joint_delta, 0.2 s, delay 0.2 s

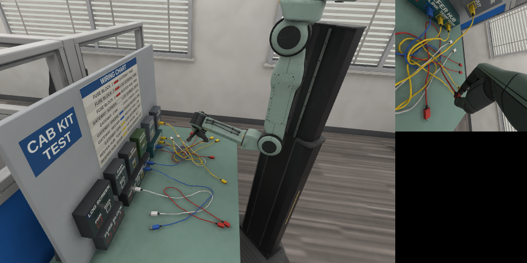R joints 59 -9 106 -44 -84 23, 119 -373 116, -56 9 -83, -9 -99 -5, 0, tips 20 43 148, 21 71 151, 8 54 75, -13 52 67. Torso joints 832. Base. Camera 742 466 816, -47 -70 -53, -84 54 4

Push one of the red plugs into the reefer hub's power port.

R516461568578599334501t507538482i508461480m500500500r500500499 B500500500
